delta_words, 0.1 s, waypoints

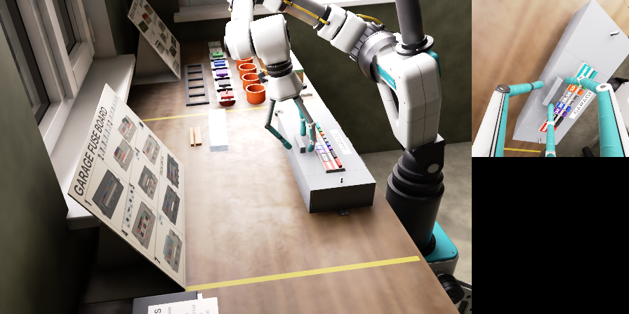R 124 586 923, 22 97 3, 97 -22 10, 59, tips 0 -23 200, 36 22 200, -36 21 200. Base. Camera 666, -3 56 83, 100 6 0

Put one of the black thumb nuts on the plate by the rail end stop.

R up 1 tipaway 0 close 1t500502499i500500500m500500500 B500500500
